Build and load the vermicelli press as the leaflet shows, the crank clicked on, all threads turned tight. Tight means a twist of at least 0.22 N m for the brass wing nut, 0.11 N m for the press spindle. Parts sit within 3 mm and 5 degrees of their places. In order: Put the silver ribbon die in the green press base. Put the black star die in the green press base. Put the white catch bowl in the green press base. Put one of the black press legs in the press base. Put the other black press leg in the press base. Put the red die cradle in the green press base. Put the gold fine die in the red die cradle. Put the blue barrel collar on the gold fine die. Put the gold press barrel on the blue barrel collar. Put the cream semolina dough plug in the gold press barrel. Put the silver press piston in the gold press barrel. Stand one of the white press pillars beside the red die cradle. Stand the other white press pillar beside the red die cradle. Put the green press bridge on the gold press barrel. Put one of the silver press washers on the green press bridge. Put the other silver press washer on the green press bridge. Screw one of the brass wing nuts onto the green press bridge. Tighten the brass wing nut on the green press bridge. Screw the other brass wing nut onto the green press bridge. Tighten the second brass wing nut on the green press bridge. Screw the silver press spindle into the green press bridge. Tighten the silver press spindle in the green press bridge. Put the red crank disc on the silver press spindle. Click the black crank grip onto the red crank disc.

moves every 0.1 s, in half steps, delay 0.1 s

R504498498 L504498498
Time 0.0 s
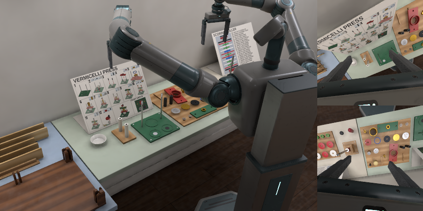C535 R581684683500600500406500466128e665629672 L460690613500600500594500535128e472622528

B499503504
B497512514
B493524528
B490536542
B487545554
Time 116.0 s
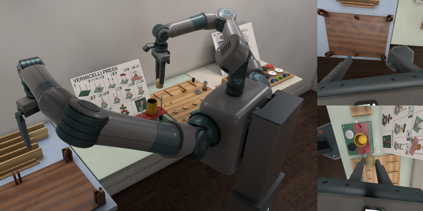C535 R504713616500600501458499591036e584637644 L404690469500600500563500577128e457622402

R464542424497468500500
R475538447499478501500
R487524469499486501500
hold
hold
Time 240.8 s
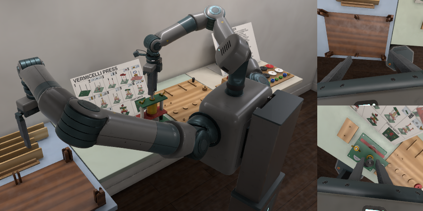C535 R496720601500600500528500596038e570633638 L404690469500600500563500577128e457622402

R503498500499354501500
R503498500500354500500e495536514
R503500500500354500500
R503500500500354500500
R503500500500354500500e495534512
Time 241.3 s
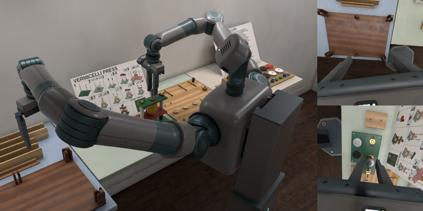C535 R496720601500600500431500573038e570640641 L404690469500600500563500577128e457622402

R503498500500352500500
R503498500500352500500
R503498500500354500500e498528509
R503500500500354500500
R503498500500354500500
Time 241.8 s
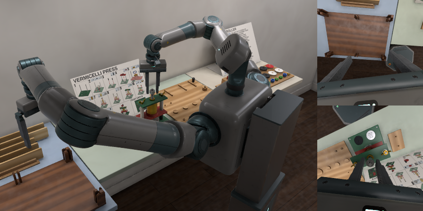C535 R496720600500600500403500477038e569647643 L404690469500600500563500577128e457622402

R503500500500354500500e495528506
R503498503500354500500
R504500501500352500500
R503498500500360500500e493526505
R503500500500400500500
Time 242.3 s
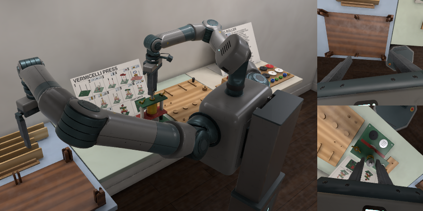C535 R496720601500600500470500404038e569653645 L404690469500600500563500577128e457622402

R503498500500444500500
hold
R503498500500494500477
hold
hold
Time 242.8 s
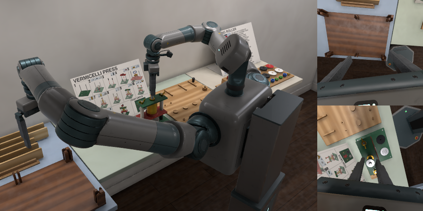C535 R496720600500600500515500401027e568655645 L404690469500600500563500577128e457622402

hold
R501498501500508500500
R501500501500546500500
R501500501500588500500e501482496
R501500501500622500500
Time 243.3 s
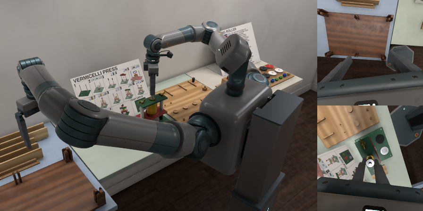C535 R496720600500600500502500400027e568655645 L404690469500600500563500577128e457622402

R503500503500638500500
R503500503500644500500
R503500503500644500500e501476493
R503500503500644500500
R503500503500644500500
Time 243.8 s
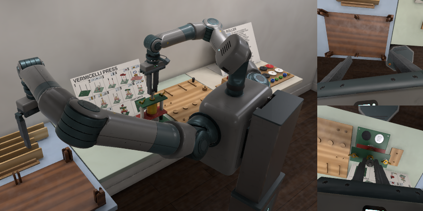C535 R496721600500600500420500440027e569650644 L404690469500600500563500577128e457622402

R503500503500646500500e498472490
R503500503501646499500
R503500503501646499500
R503500503500644500500e498468487
R503500503500644500500
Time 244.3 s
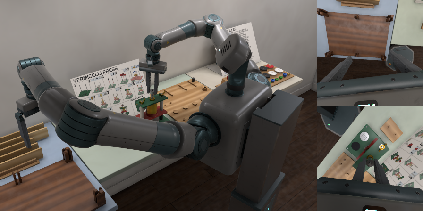C535 R495721600500600500407500537027e569645642 L404690469500600500563500577128e457622403

R503500503500644500500
R504500501501646499500e498468485
R504500501500646500500
R504500501500646500500e498462482
R504500501499644499500
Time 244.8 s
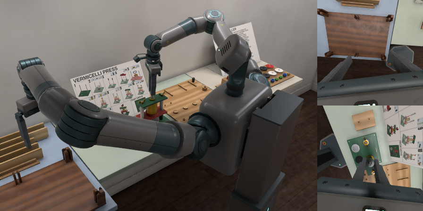C535 R495721600499600500483500599027e570638640 L404690469500600500563500577128e457622403

R504500501499642499500
R504500501499642499500e495464479
R504500501500644500500
R504500501500644500500
R504500501500644500500e493458472
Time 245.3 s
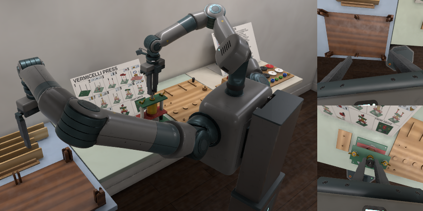C535 R495721600500600500575500566027e570630636 L404690469500600500563500577128e457622402

R504500501500642500500
R504500501500642500500
R503500500500642500500e488454462
R503500500500644500500
R503500500499636499500
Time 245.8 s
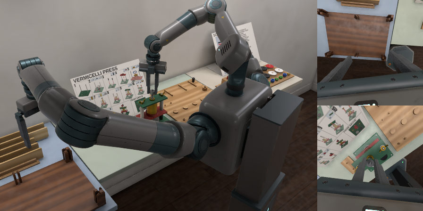C535 R496721600500600500596500471027e569621630 L404690469500600500563500577128e457622402

R503500500500598500500
R503500500500554500500
hold
hold
hold
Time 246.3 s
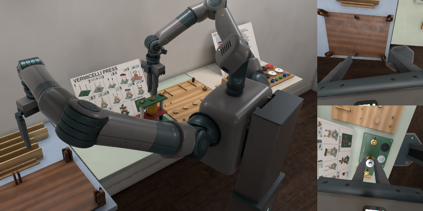C535 R496721600500600500568500426027e568614624 L404690469500600500563500577128e457622403

hold
R503498500500500500511
hold
hold
hold
R503498500500474500500
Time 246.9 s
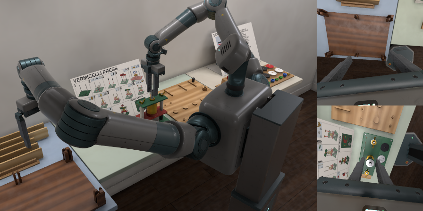C535 R496721600500600500567500426038e568614624 L404690469500600500563500577128e457622402

R503498500500430500500
R504500501500388500500
R503500503500366500500
R503500503500356500500e502550537
R501498501500354500500
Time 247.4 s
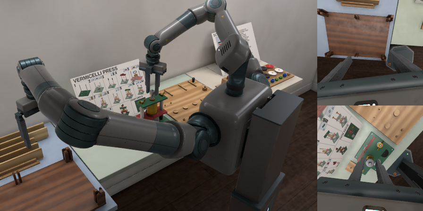C535 R496721600500600500595500467038e569620629 L404690469500600500563500577128e457622402

R503498500500354500500
R503498500499354501500
R504500501499354501500e503546527
R504500501499354501500
R503500500500354500500
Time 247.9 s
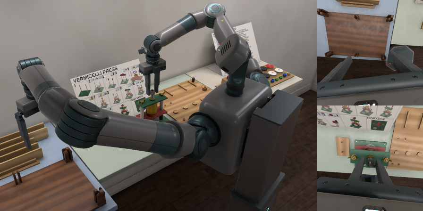C535 R496721600500600500576500565038e570629636 L404690469500600500563500577128e457622402

R503498500500354500500
R503498500500354500500e495540517
R503498500499354501500
R503498500499354501500e498534514
R503500500500352500500
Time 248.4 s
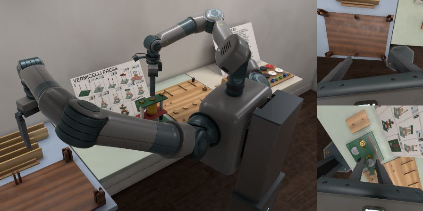C535 R496721600500600500483500598038e570637640 L404690469500600500563500577128e457622402

R503498500500352500500
R503500500500352500500e495534512
R503500500500354500500
R503500500500354500500
R504498501500354500500e495530509
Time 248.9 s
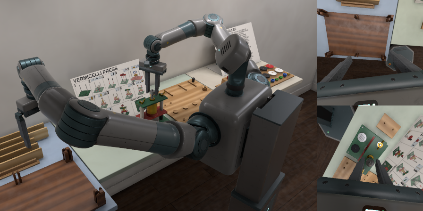C535 R496721600500600500406500534038e569644642 L404690469500600500563500577128e457622402

R504498501500354500500
R504498501500354500500
R503500500500354500500e495528506
R503500500500354500500
R503498500500352500500
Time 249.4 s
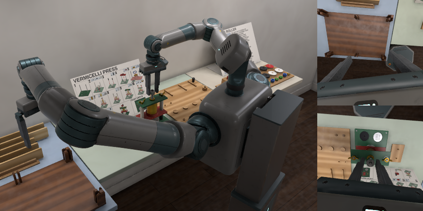C535 R496721601500600500423500436038e569651644 L404690469500600500563500577128e457622402

R503498500500352500500e493526505
R503498500500352500500
R503500500500378500500
R503500500500424500500
R503500500500464500500
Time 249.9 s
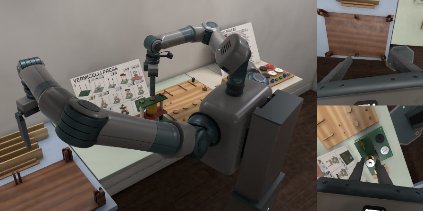C535 R496721600500600500514500401038e568656645 L404690469500600500563500577128e457622402

hold
R503498500500498500477
hold
hold
hold
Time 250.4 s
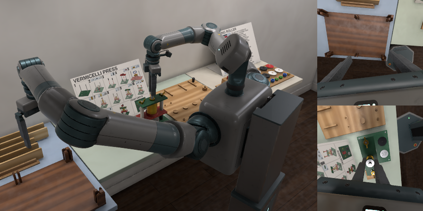C535 R496721600500600500529500404027e568657645 L404690469500600500563500577128e457622402

R501498501500524500500e501492499
R501498501500568500500
R501498501500610500500
R501498501500634500500e501480496
R503498503500644500500
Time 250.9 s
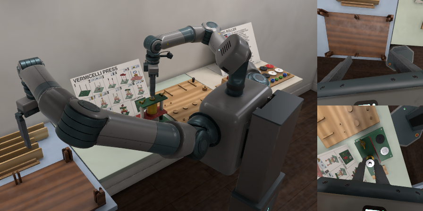C535 R496721600500600500500500400027e568655645 L404690469500600500563500577128e457622402

R503498503500646500500e501472493
R503498503500648500500
R503498503500648500500
R503498503500648500500e500474492
R503498503500648500500
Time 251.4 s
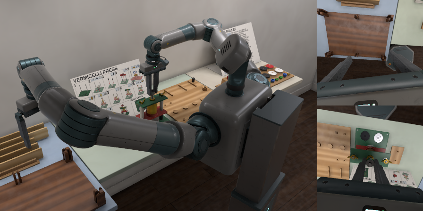C535 R496722600500600500415500448027e569650644 L404690469500600500563500577128e457622402

R503498503500648500500e499468489
R503498503500648500500
R503498503500646500500
R503498503500646500500e498468487
R503498503500648500500
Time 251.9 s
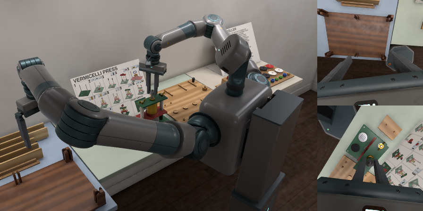C535 R495722600500600500412500547027e570644642 L404690469500600500563500577128e457622402

R504498501500648500500
R504498501500648500500e496466483
R504498501499648499500
R504498501499648499500
R504498501499646499500e495462479
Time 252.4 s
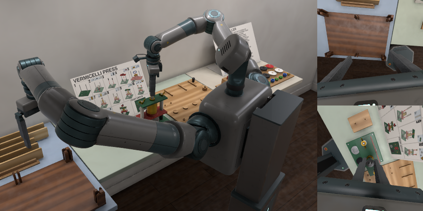C535 R495722600500600500496500600027e570637639 L404690469500600500563500577128e457622402

R504498501500646500500
R504498501500646500500
R504498501500646500500
R504498501500646500500e493458472
R504498501500646500500
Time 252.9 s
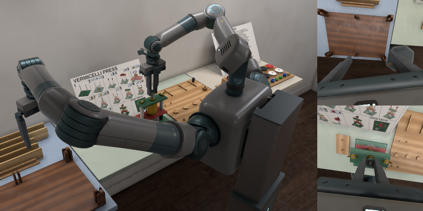C535 R495722600500600500584500554027e570629635 L404690469500600500563500577128e457622402

R504498501500646500500
R503498500500646500500e488454462
R503498500499646499500
R503498500500622500500
R503498500500578500500
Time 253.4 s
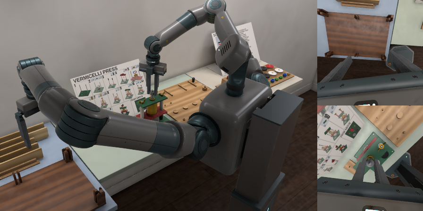C535 R496722600500600500590500455027e569620629 L404690469500600500563500577128e457622402

hold
hold
hold
hold
R503498500500500500511
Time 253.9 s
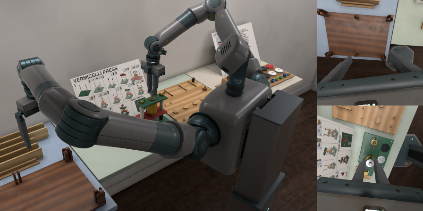C535 R496722600500600500570500428027e568616626 L404690469500600500563500577128e457622403

hold
hold
hold
R504498501500492500500
R504498501500458500500
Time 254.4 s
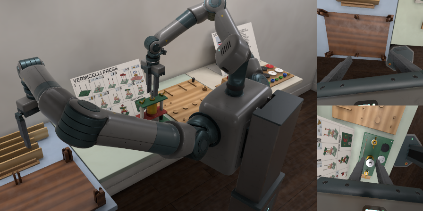C535 R496722600500600500570500428038e568616626 L404690469500600500563500577128e457622402

R503498500500416500500
R503500500500386500500
R501500501500372500500e500546533
R503500503500368500500
R504498501500366500500
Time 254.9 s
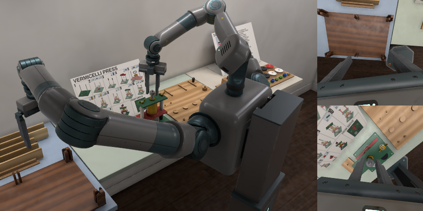C535 R496722601500600500599500484038e569622630 L404690469500600500563500577128e457622402

R503498500500366500500
R503498500499366501500e500540524
R503500500499366501500
R504500501499366501500
R503500500500366500500
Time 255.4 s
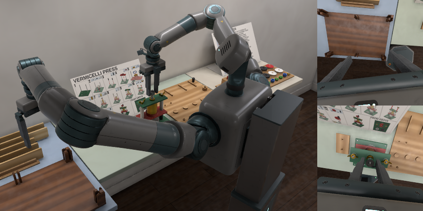C535 R495722600500600500570500571038e569630636 L404690469500600500563500577128e457622402

R503498500500366500500e494538516
R503498500500366500500
R503498500499372501500
R504498501499408501500
R504500501500448500500
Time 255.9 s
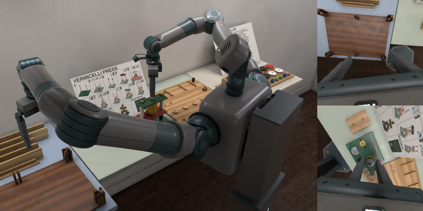C535 R496722600500600500484500599038e569638640 L404690469500600500563500577128e457622402

hold
R501500499500494500477
hold
R503498500
hold
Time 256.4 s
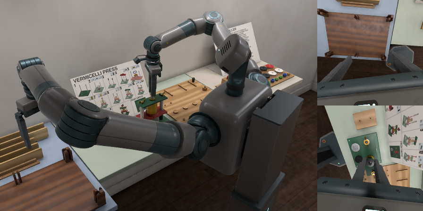C535 R496722600500600500470500595027e569640641 L404690469500600500563500577128e457622402

R501498501500508500500e500492497
R501498501500540500500
R501498501500578500500
R501498501500606500500
R501498501500620500500e498470485
R501498501500624500500
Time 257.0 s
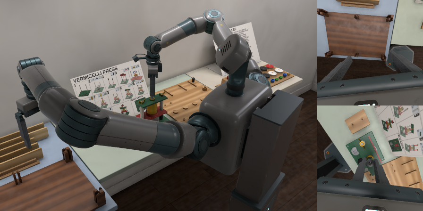C535 R496722600500600500503500600027e569637639 L404690469500600500563500577128e457622402

R503498503500624500500
R503498503500624500500
R503498503500624500500e495464479
R503498503501626499500
R503498503501624499500
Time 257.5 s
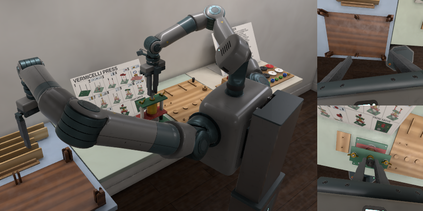C535 R496722600500600500578500562027e570631636 L404690469500600500563500577128e457622402

R503498503501610499500
R503498503501596499500
R503498503501584499500
R503498503501580499500
R503498503501580499500
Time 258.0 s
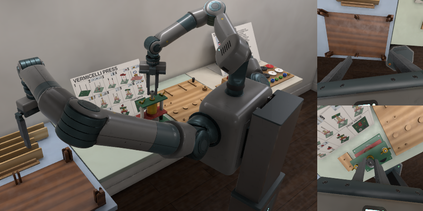C535 R495723600500600500600500492027e569624632 L404690469500600500563500577128e457622402

R503498503501580499500
R503498503501578499500e492470473
R503498500500574500500
R503498500500554500500
R503498500500532500500
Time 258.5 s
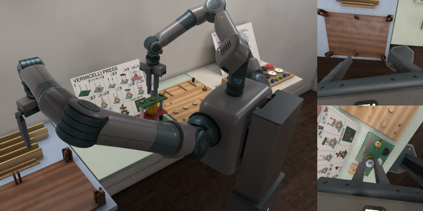C535 R496723601500600500581500442027e568619628 L404690469500600500563500577128e457622403

hold
hold
hold
hold
R503498500500502500511
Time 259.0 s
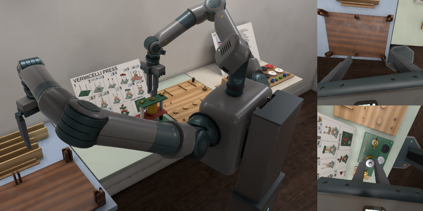C535 R496723600500600500573500431027e568617626 L404690469500600500563500577128e457622402

hold
hold
hold
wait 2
R503482500
R504464501
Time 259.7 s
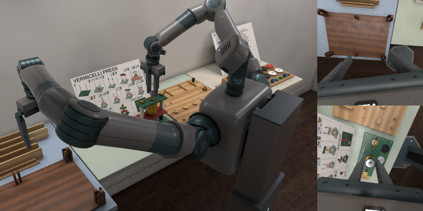C535 R496723600501600500572500431038e568617626 L404690469500600500563500577128e457622402

R507438504
R515428511499498501500
R542452531500492500500
R572490555500486500500
R594526572500482500500
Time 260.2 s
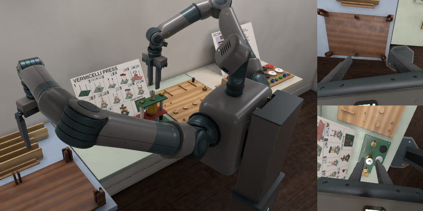C535 R499712603500600500574500432038e574614626 L404690469500600500563500577128e457622402

R603542580500480500537e601552568
R604548582500480500500e607580579
R604550579500480500500e613602581
R604552579500480500500e617612574
R604552582500482500500e620616561
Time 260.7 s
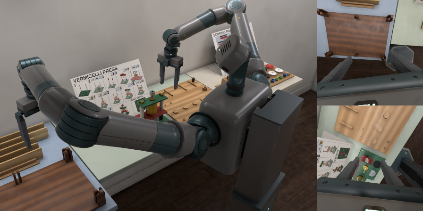C535 R519721619500600500583500444075e595625640 L404690469500600500563500577128e457622402

R604552582501482499500e618608546
R604550582501482499500e618608534
R606550580501480499500e617596520
R606550580501480499500e615582508
R604552579500480500500e610578498
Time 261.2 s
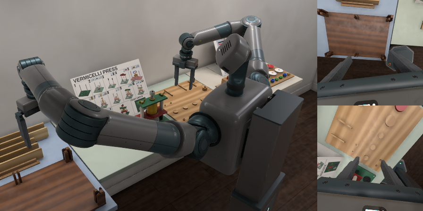C535 R540732636500600499590500455075e621648650 L404690470500600500563500577128e457622402

R604552579500480500500e609580491
R603550580500480500500e603578485
R603550580503482500500
R603550580503482500500
R604550579503482500500
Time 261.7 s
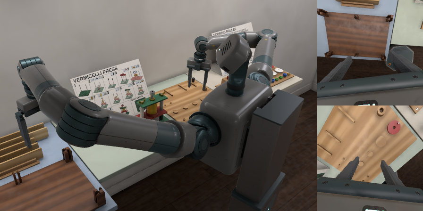C535 R561742653499600499595500469075e644664648 L404690470500600500563500577128e457622402

R604550579501480499500
R601550579501480499500
R597548575501480499500
R589544568501482499500
R573534556503486500500
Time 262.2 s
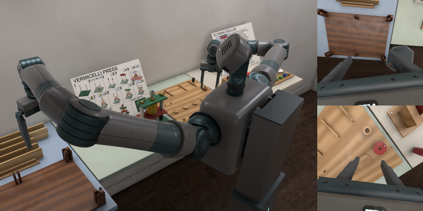C535 R581753669500600499598500482075e660675641 L404690470500600500563500577128e457622403

R556524540503490500500
R534512523
R517506511
hold
R503498500500500500500
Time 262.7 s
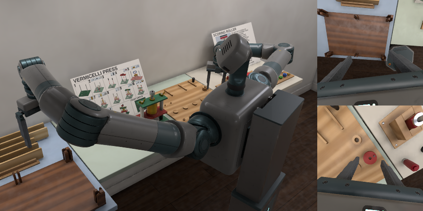C535 R590757676500600500599500488075e666678638 L404690470500600500563500577128e457622403

R501498499
hold
R500506497
R500518497
R500536497500498500500
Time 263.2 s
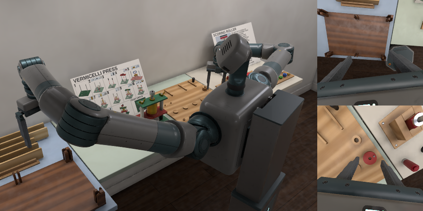C535 R591758676500600500599500488075e666678638 L404690470500600500563500577128e457622403

R501550499
R503554497
R501546499
R501532499
hold
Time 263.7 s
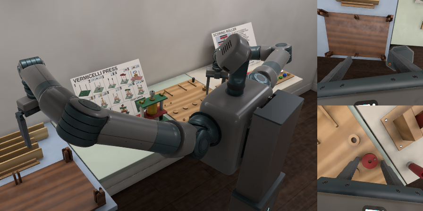C535 R591767676500600500599500489075e664679639 L404690470500600500563500577128e457622403

hold
hold
R501498499500500500469
hold
hold
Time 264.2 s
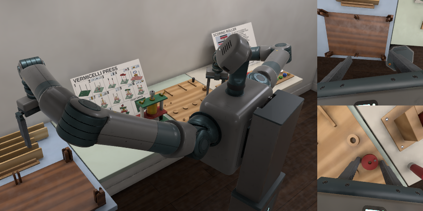C535 R591769676500600500599500489056e664679639 L404690470500600500563500577128e457622403

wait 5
R498498496
hold
hold
hold
hold
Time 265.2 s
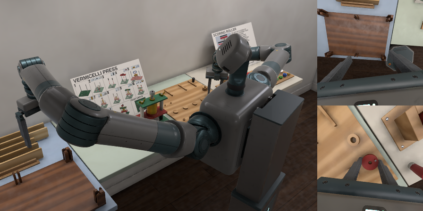C535 R590769676500600500599500489054e664679639 L404690470500600500563500577128e457622403

R501480499
R500462497
R496438496
R487424488
R465422470
R440428450
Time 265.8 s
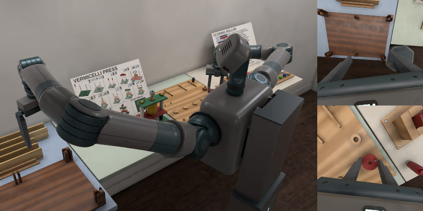C535 R590761675500600500599500489054e665678638 L404690470500600500563500577128e457622403

R420436433
R407438424e438464533
R401440418e431456534
R400440417e422450535
R400442417
